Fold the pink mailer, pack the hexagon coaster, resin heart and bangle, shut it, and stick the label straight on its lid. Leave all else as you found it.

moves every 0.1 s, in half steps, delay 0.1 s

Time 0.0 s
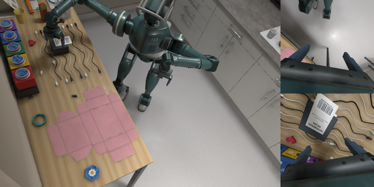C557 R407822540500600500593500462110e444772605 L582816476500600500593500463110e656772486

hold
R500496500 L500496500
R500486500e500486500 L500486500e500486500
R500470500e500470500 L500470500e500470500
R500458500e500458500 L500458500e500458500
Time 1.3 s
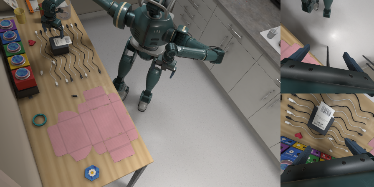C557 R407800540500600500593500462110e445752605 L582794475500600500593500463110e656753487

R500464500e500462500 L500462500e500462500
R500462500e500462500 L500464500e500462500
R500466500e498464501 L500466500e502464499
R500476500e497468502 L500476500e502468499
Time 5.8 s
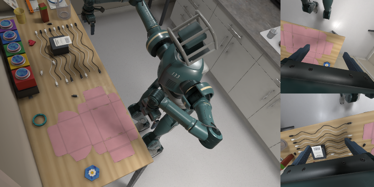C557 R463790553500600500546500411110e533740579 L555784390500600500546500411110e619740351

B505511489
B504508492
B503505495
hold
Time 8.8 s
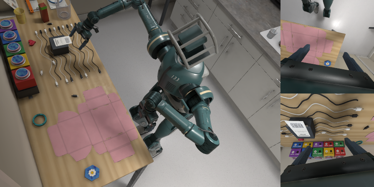C557 R440810534446579472560513421110e537745578 L552784387500600500543500410110e614740345

R484506467483490534500e502510506
R488500466482492535500e502510506
R492496468483492536500
R495486474484492541500
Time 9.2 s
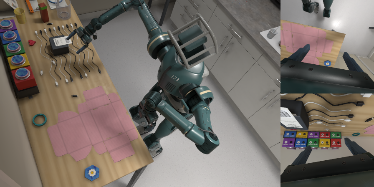C557 R437811527430559459561519423110e537747579 L552784387500600500543500410110e614740345

R498476481485488550500
R502466486492482557500
R505464481499478557500
R508470468504476553500e506566518
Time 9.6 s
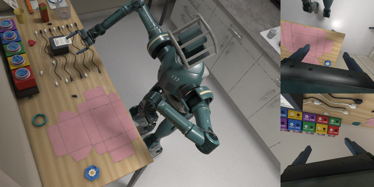C557 R437805523419527447559537428110e539754583 L552784387500600500543500410110e614740345

R515476455507474551500e504576515
R523476439508470552500e496578508
R531476423508468552500
R541480407507466551500
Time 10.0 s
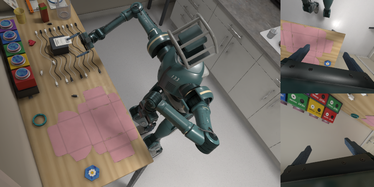C557 R440800512427500432553564444110e540769586 L552784387500600500543500410110e614740345

R554482397508462552500e474566480
R565480388508460555500e468558472
R573480382509456557500e463550466
R583486379509454557500e457544458
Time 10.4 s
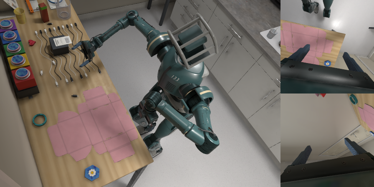C557 R452796488453481414536585462110e535784582 L552784387500600500544500410110e614740345

R593490382509454557500e456536453
R601494385510452558500e455530449
R603502394513452559500e452518446
R604510403514452560500e452510441
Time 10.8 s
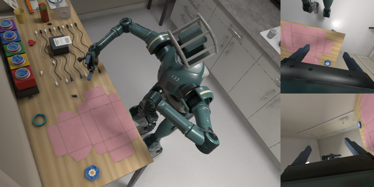C557 R471794462495478403507597478110e525792572 L552784387500600500543500410110e614740345

R605516413515452562500e452500439
R599526425515452562500e453492437
R592534436518452562500
R579540448520456561500
